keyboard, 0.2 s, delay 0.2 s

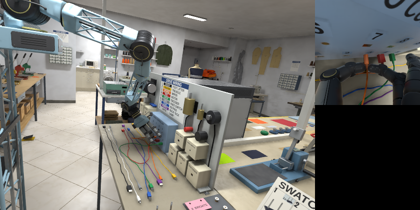R 23 509 1127, 65 74 -16, 21 -38 -90, 5, tips 0 -17 157, 30 110 168, 0 11 157, -30 109 169. Base. Camera 565, 3 24 97, 99 -11 0

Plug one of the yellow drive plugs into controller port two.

> d1 z25 thumb 0 2 0 index 0 1 -1 middle 0 -1 0 ring 0 2 -1
